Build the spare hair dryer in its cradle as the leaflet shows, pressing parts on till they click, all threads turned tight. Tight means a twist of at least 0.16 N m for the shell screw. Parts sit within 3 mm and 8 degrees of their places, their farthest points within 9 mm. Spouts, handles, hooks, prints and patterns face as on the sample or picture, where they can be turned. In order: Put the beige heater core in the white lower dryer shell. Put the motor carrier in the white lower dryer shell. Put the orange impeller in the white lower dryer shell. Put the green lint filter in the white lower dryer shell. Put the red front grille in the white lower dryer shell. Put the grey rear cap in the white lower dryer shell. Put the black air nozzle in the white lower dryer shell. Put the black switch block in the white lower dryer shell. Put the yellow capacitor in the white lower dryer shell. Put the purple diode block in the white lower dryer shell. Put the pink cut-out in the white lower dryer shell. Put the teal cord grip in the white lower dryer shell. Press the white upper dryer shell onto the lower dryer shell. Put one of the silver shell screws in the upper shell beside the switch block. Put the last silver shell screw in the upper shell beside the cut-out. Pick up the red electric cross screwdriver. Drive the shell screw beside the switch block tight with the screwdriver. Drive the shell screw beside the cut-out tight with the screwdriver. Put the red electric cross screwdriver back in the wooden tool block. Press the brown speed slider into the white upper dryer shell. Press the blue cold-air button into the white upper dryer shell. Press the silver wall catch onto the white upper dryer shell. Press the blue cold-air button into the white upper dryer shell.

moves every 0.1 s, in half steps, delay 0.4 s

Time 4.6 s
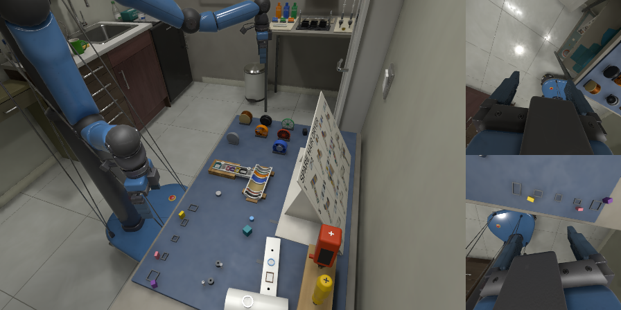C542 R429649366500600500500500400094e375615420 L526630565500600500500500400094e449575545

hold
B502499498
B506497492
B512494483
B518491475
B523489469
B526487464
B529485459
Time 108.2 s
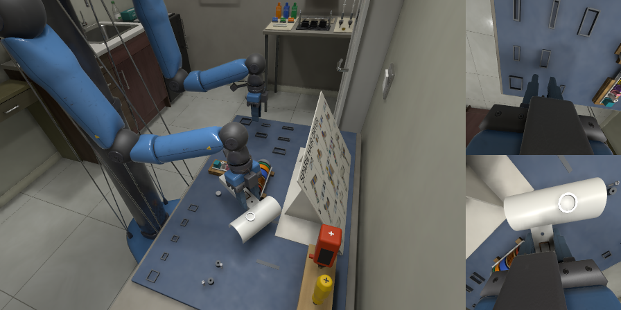C542 R501659374515598485425501434039e414612388 L513656475500600500464500407022e436615490

R493510564497470497500
R496518534500484498500
R499516513
R499508502500498500500
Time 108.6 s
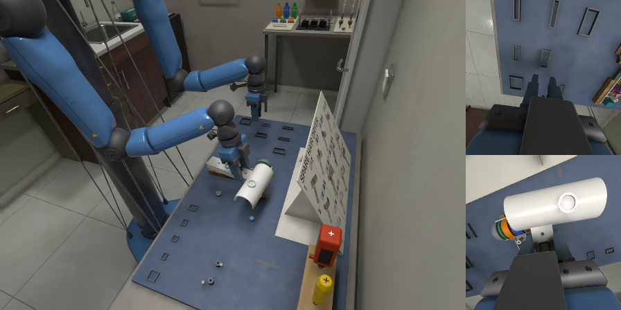C542 R497656397522597489454501411039e406614393 L513656475500600500464500407022e436615490

hold
R500498500
hold
hold
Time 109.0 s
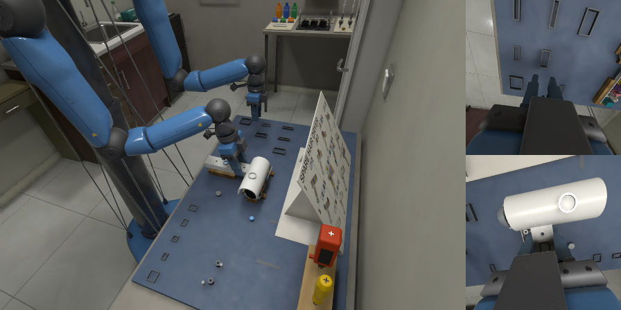C542 R496659404524597491464500407039e404614394 L513656475500600500464500407022e436615490

hold
hold
hold
R507502519
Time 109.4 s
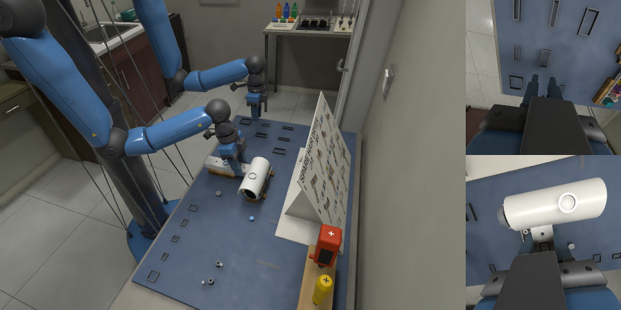C542 R496659404524597491464500407039e404614394 L513656475500600500464500407022e436615490

R513504536
R515508546500500498500
R518514547
R511520530
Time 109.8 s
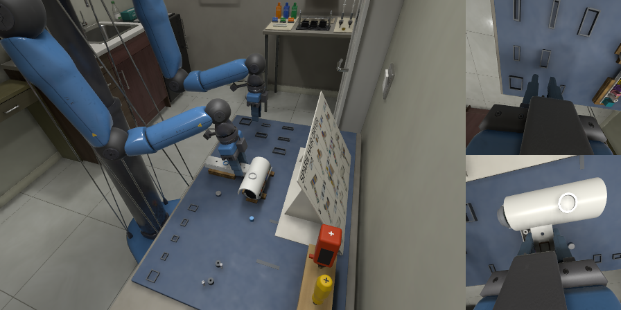C542 R496659405524597491464500407039e404614394 L513656475500600500464500407022e436615490

R505522511
R499524502
R498522500
R498520500
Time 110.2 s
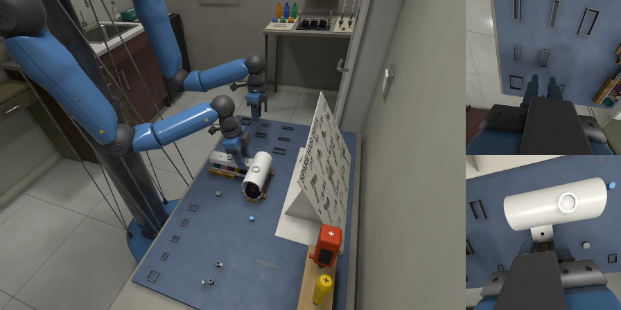C542 R500662414525596490464500407039e408613396 L513656476500600500464500407022e436615490

R500516500
R500514500
R500512500
hold
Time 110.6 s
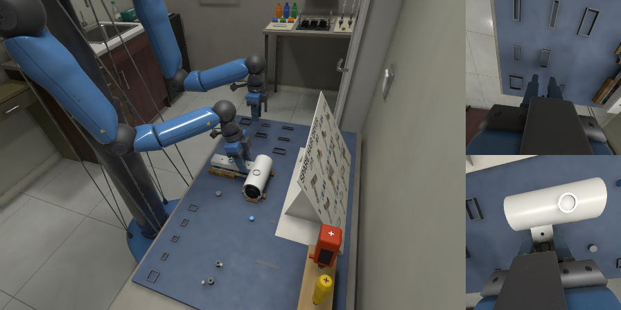C542 R500667415525596491464500407039e409613397 L513656475500600500464500407022e436615490

hold
hold
R500510500
R500516500
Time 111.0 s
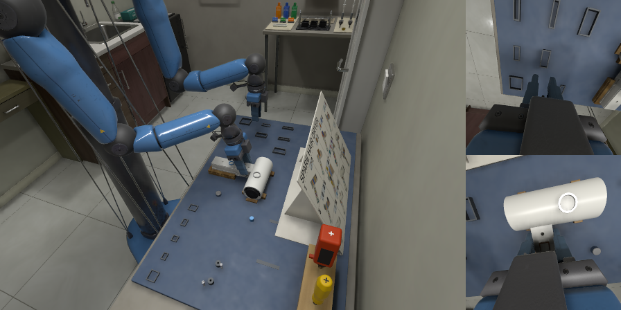C542 R500670415525596491464501407039e408613397 L513656475500600500464500407022e436615490

R498522500
R498528499
R498530499
hold
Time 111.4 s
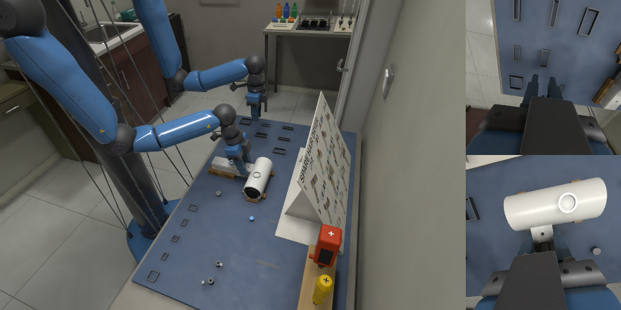C542 R500670415526596491464501407039e409613397 L513656475500600500464500407022e436615490

hold
R498534499
R498536499
hold
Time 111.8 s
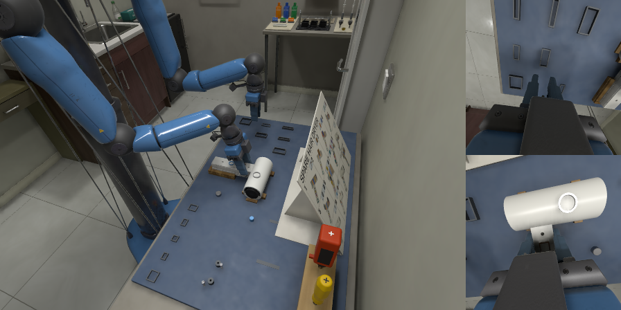C542 R500670415526596490464501407039e409613397 L512656475500600500464500407022e436615490

R500536500
hold
hold
R498518500
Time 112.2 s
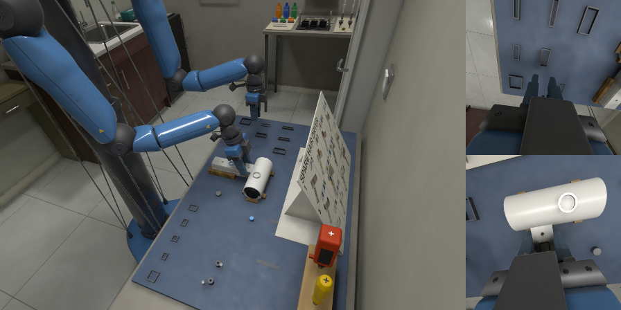C542 R500670415526596490464500407039e409613397 L512656475500600500464500407022e436615490

R498504500500498502510
R498502500500498502507
hold
R500500500
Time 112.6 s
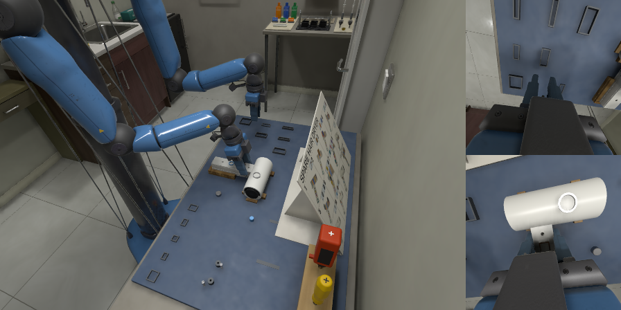C542 R500670415526596490464500407039e409613397 L512656475500600500464500407022e436615490

R500492500 L498498500
R498474500
R499452496
R492436475500500502500
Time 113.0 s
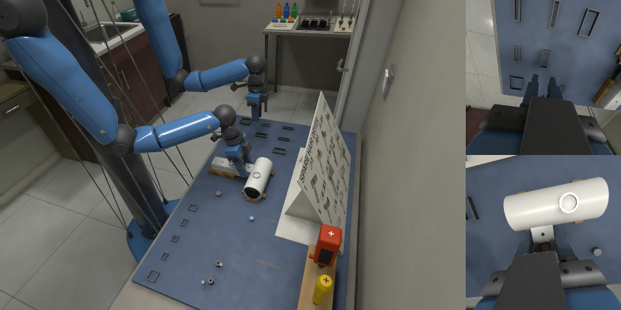C542 R500671415525596491465500406046e408613397 L513656476500600500464500407022e436615490

R483434448501502504500
R472458418501500506500
R461488392502500510480
R459506382502500510500
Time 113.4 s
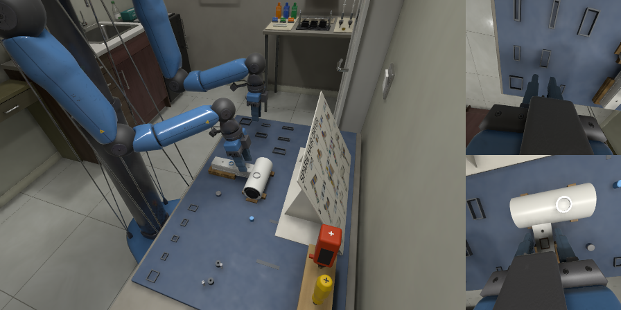C542 R499663414525596491465500406046e408613397 L513656476500600500464500407022e436615490

R460512380502500510500
R460514380502502510500
R459514382502502510500
R459514382502500510500
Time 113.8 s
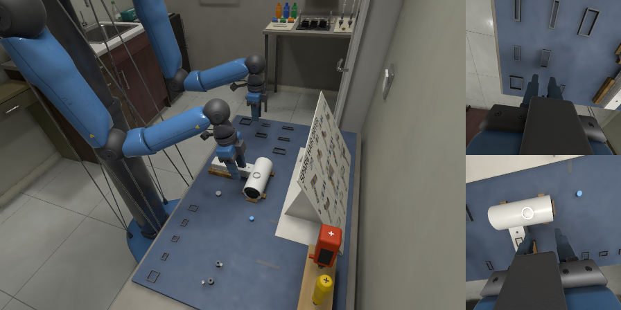C542 R493655394520598493465500407046e404614392 L513656476500600500464500407022e436615490

R459514380502500508500
R460514380502500508500
R460514380500500510500
R459514380500500510500
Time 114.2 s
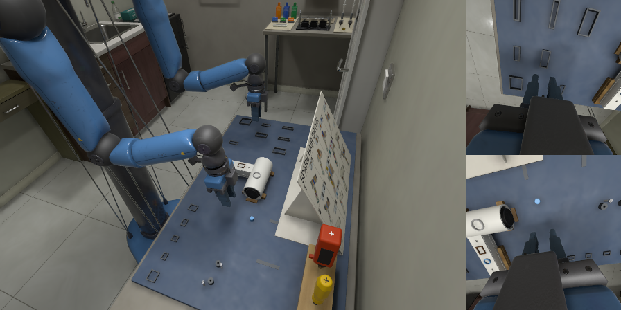C542 R484658368513599496464501407026e400615389 L513656475500600500464500407022e436615490

R461514382502502510500
R466520393502502510500
R470526409500500508500
R479530439
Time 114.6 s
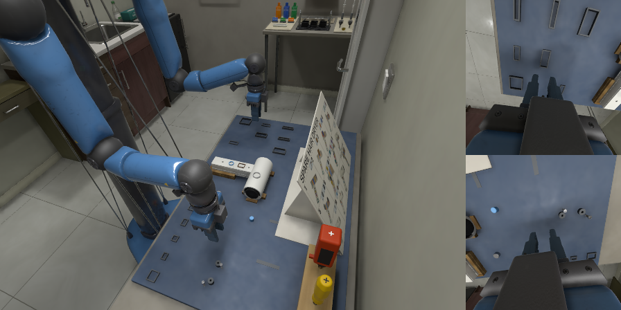C542 R475661342507600498465501407026e402614384 L513656475500600500464500407022e436615490

R489528470499500502500
R496518491
hold
hold
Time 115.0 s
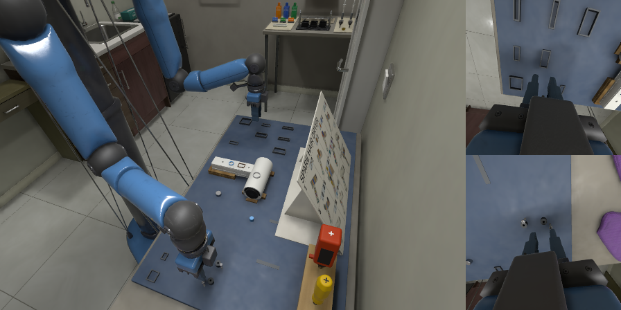C542 R468666320501600500464501407026e408612374 L513656475500600500464500407022e436615490

hold
hold
R500510500
R502520500
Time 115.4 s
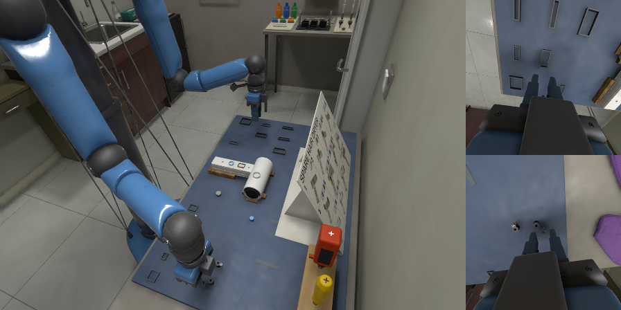C542 R467669318500600500464500407026e409611373 L513656476500600500464500407022e436615490

R502520500
R500516500
R500510500
R500504500500500500481
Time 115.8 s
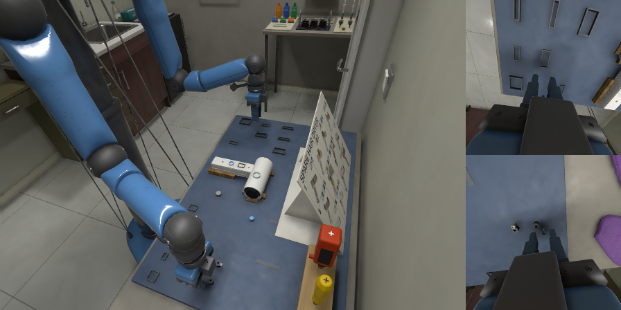C542 R467671318500600500464500407026e409611373 L513656475500600500464500407022e436615490

hold
hold
hold
hold
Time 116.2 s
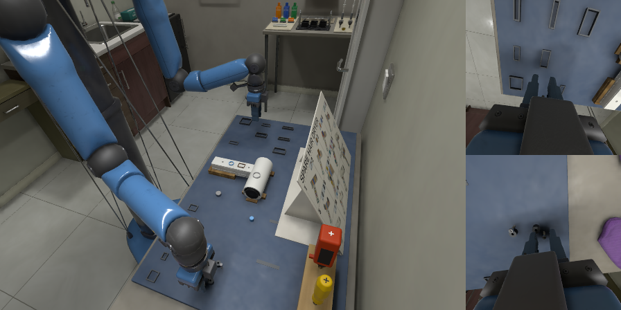C542 R468674318500600500464500407026e409611372 L513656475500600500464500407022e436615490

hold
R500496500
R501478504500500500497
R505460513
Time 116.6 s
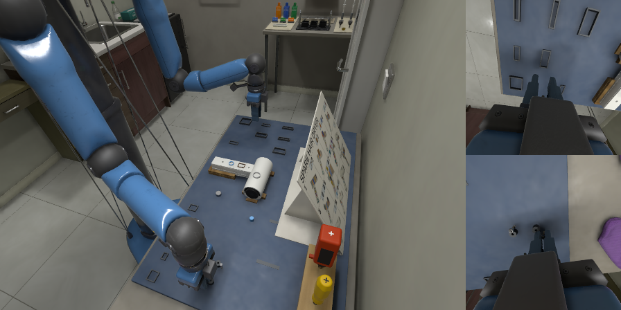C542 R468674318500600500464500407008e409611372 L513656475500600500464500407022e436615490

R516462550
R530470587
R538478604
R539484610
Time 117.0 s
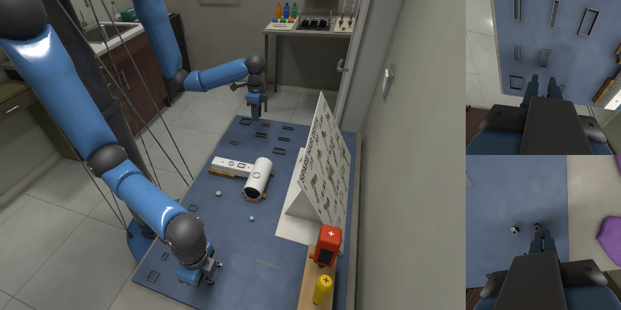C542 R468671318500600500464500407008e409611373 L513656475500600500464500407022e436615490

R539486610
R539488610
R541488609
R541488609
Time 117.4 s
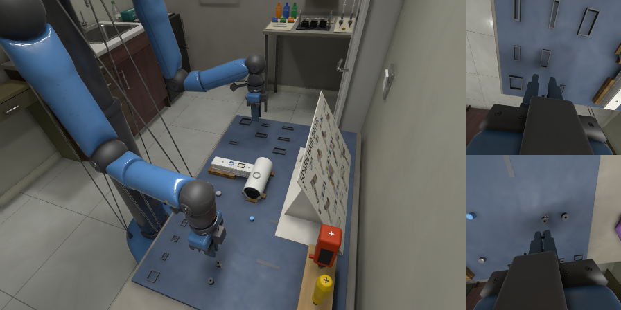C542 R475664337500600499464499407008e407613379 L513656476500600500464500407022e436615490

R539486610
R540486612
R542486611
R541488609
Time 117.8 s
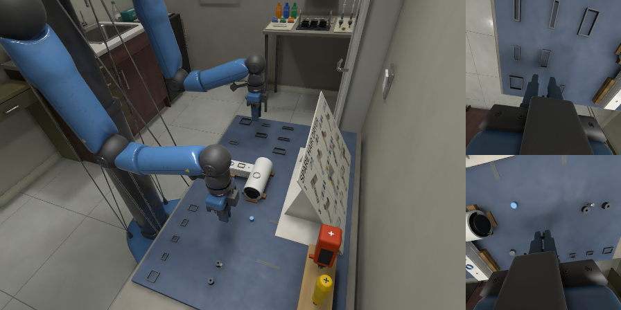C542 R483662362500600499464499407008e407613385 L513656475500600500464500407022e436615490

R541488609
R541488607
R536496598
R530506581
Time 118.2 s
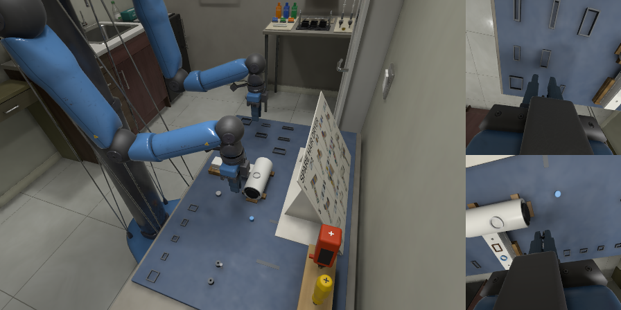C542 R492659386500600499464499407008e412612389 L513656476500600500464500407022e436615490

R519516553
R509522527
R502516510
hold
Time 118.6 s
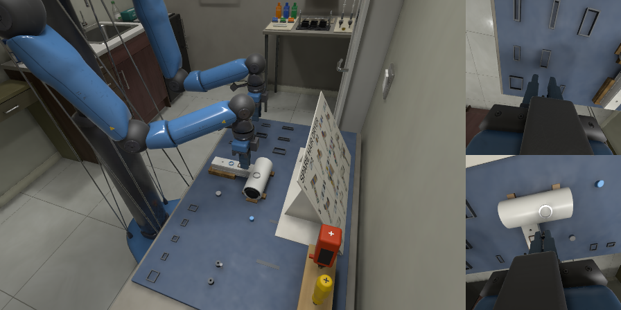C542 R500657409500600499464499407008e421610395 L513656476500600500464500407022e436615490

hold
hold
hold
hold
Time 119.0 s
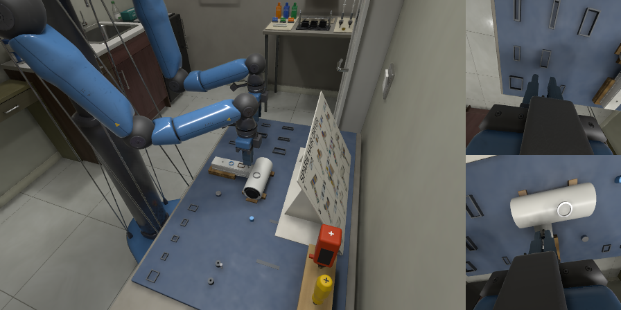C542 R502661414500600499464499407008e424608398 L513656475500600500464500407022e436615490

hold
hold
hold
R502502500504500499500
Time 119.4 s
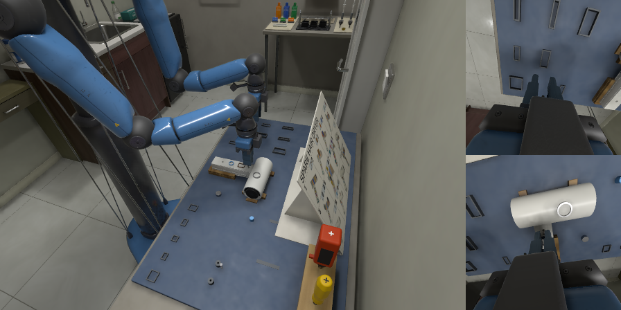C542 R502661414500600500464500407008e424608398 L513656476500600500464500407022e436615490

R502506500506500499500
R500508500
R500510498
R500510500
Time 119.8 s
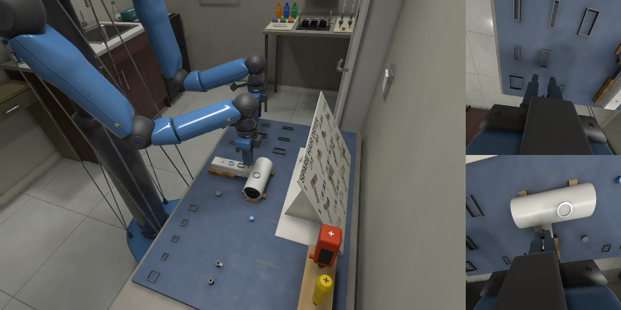C542 R502661414500600500464500407008e424608398 L513656475500600500464500407022e436615490

R500508500
hold
hold
hold
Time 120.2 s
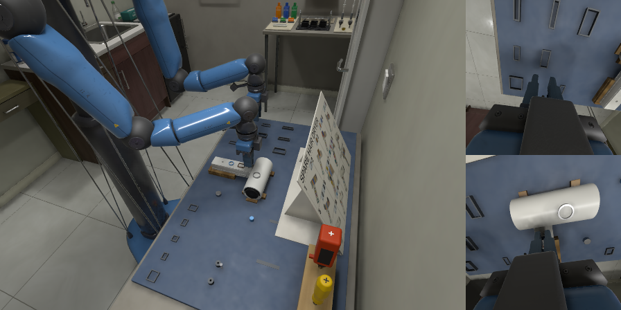C542 R502663414500600502464502407008e423608397 L513656475500600500464500407022e436615490

R498504500
R498508500
R500510500
R500510500500500502507
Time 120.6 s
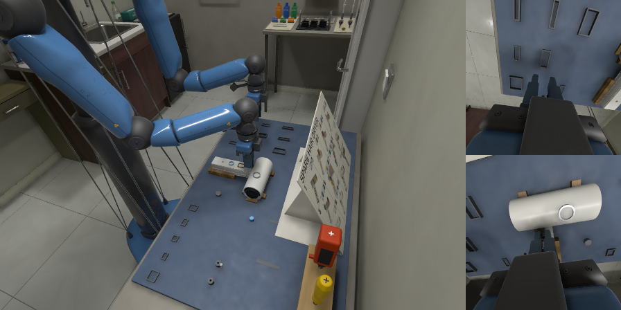C542 R502664414500600502464502407008e423608397 L513656476500600500464500407022e436615490

hold
hold
hold
R500496500
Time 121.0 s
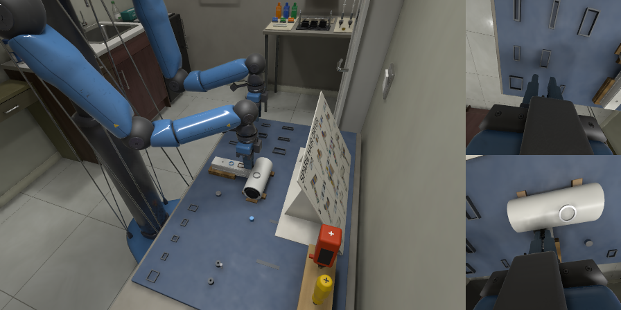C542 R502666414500600502464502407008e423609397 L513656475500600500464500407022e436615490

R499478496
R496460484
R486462450
R475474415500500500500
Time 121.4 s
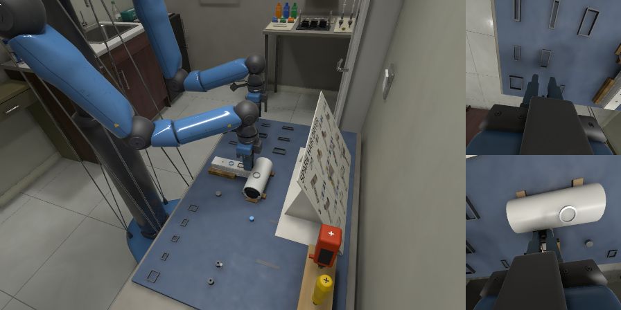C542 R502666414500600502464502407015e424608397 L513656475500600500464500407022e436615490

R469488396
R467502389498500500512
R468508386
R471510388
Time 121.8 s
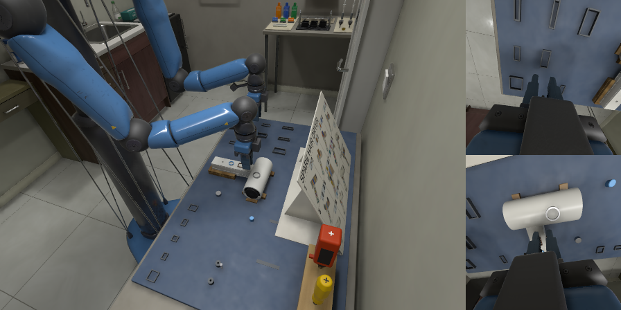C542 R500659406500600502464502407015e422609396 L513656476500600500464500407022e436615490

R469510390
R469510390
R469510388496500499500
R468510386
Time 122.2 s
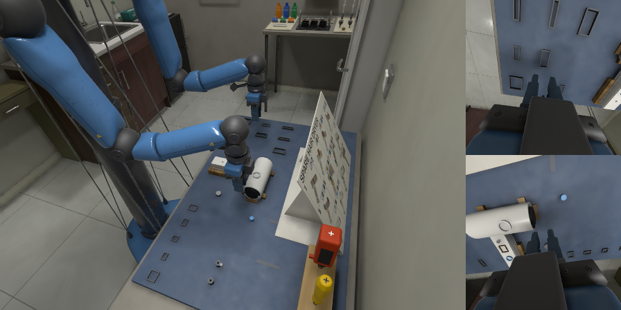C542 R493659382500600502464502407026e415612389 L513656475500600500464500407022e436615490

R468510386
R471512390
R474516403
R479522421
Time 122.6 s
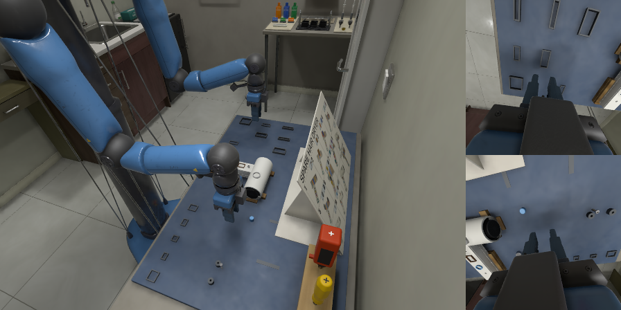C542 R486661357501600501464502407027e411612384 L513656476500600500464500407022e436615490

R488528449
R494526477
R498514492
R500504498498500500500
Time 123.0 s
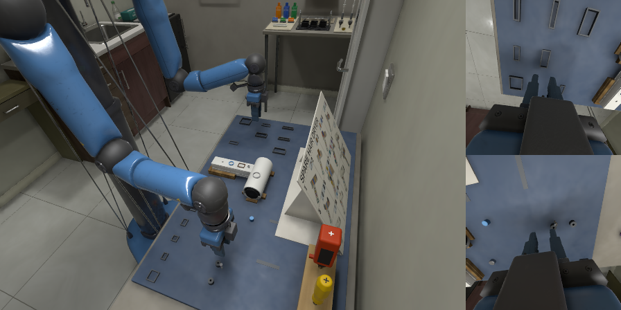C542 R480665334501600501464502407027e412611377 L513656475500600500464500407022e436615490

hold
hold
hold
R502510500
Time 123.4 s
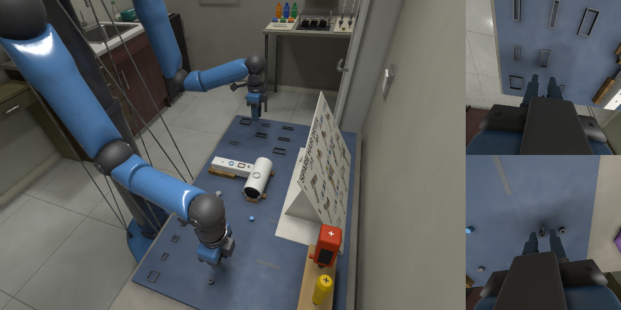C542 R479669329500600501464501407027e413611374 L513656475500600500464500407022e436615490

R502520500
R500520500
R500516500
hold
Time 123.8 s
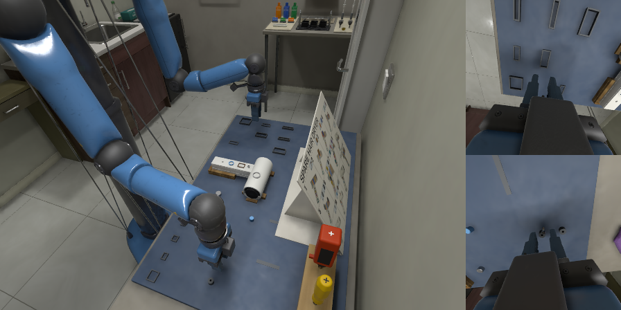C542 R479669329500600500464500407027e413611374 L513656475500600500464500407022e436615490

R500502500500500500481
hold
hold
R500500500
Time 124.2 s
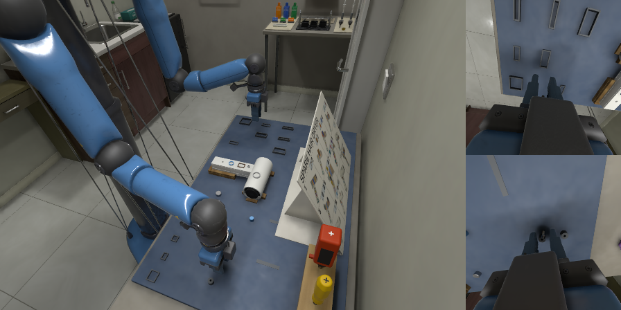C542 R479674329500600501464500407027e413610374 L513656475500600500464500407022e436615490

hold
R500500500500500500497
R500496500
R500480500
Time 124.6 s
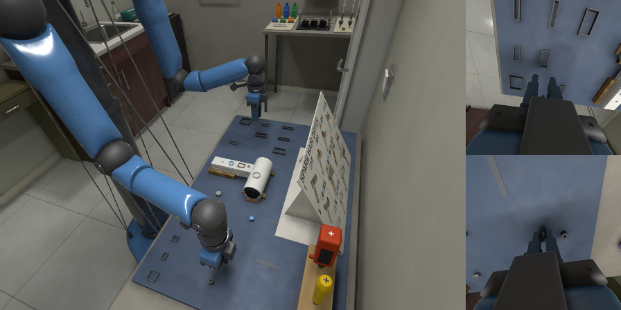C542 R479674329500600501464500407009e413610374 L513656475500600500464500407022e436615490

R499460506
R500448535
R500446568
R498462593
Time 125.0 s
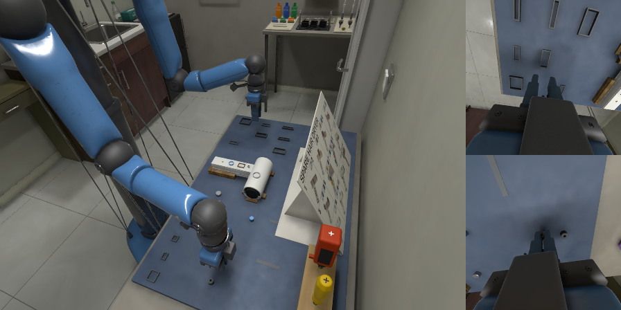C542 R479673329500600501464500407008e414610374 L513656475500600500464500407022e436615490

R497480608
R499490614500500500500
R499492614
R499492614
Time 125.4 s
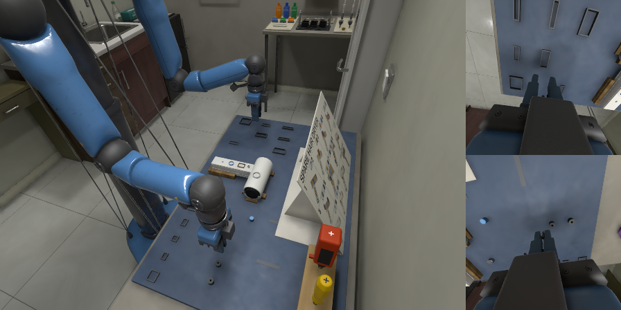C542 R479662339500600500464500407008e411612378 L513656475500600500464500407022e436615490

R501492613
R501492613
R499494614
R499492615
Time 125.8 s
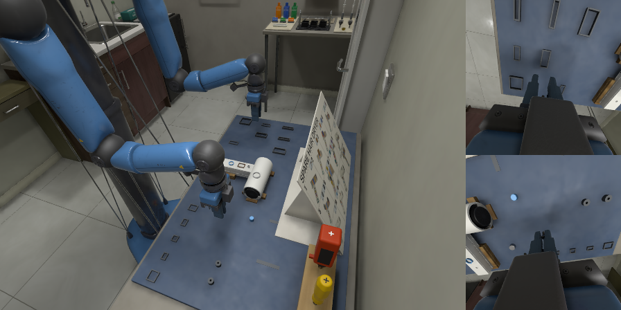C542 R479660364500600499464499407008e404614386 L513656476500600500464500407022e436615490

R499492615
R501492613
R500494611
R500504601
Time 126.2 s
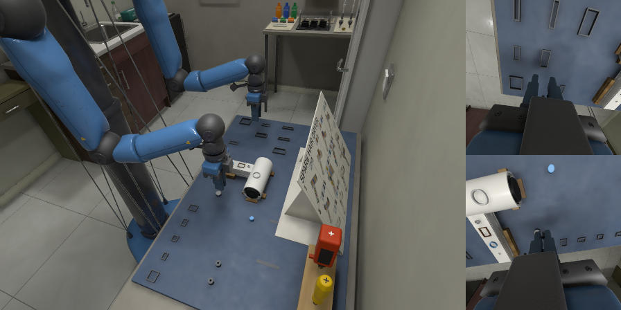C542 R478658389500600499464499407008e400615390 L513656475500600500464500407022e436615490

R500512582
R501520553
R500522527
R500516508
